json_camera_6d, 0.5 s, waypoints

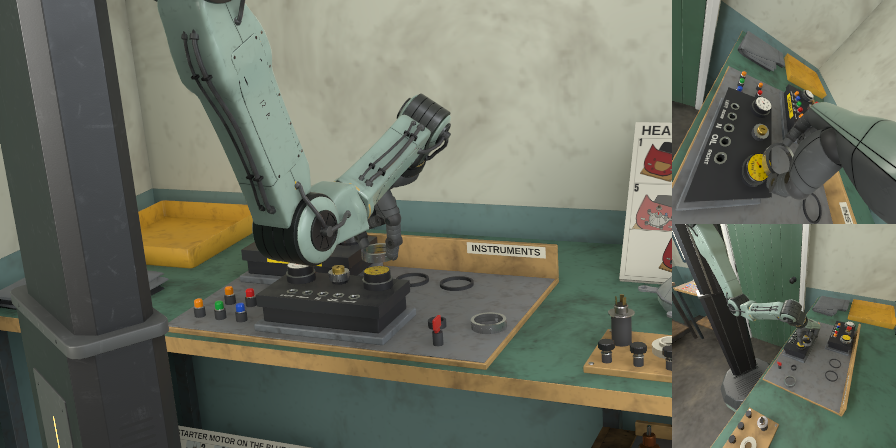R 73 37 1938, 10 95 30, -61 -18 77, 33, tips 20 20 149, 20 92 150, 8 53 76, -13 51 68. Base. Camera 747, -9 -95 -29
{"arm": {"position": [0.073, 0.037, 1.938], "rotation": [-0.784, 0.262, -0.563, -0.613, -0.177, 0.770], "gripper": 0.033, "thumb": [0.020, 0.020, 0.149], "index": [0.020, 0.092, 0.150], "middle": [0.008, 0.053, 0.076], "ring": [-0.013, 0.051, 0.068]}, "base": [0.000, 0.000, 0.000]}

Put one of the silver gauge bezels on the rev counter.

{"arm": {"position": [0.069, 0.052, 1.916], "rotation": [-0.777, 0.256, -0.576, -0.622, -0.170, 0.764], "gripper": 0.018, "thumb": [0.021, 0.040, 0.145], "index": [0.022, 0.073, 0.147], "middle": [0.008, 0.053, 0.076], "ring": [-0.013, 0.051, 0.067]}, "base": [0.000, 0.000, 0.000]}
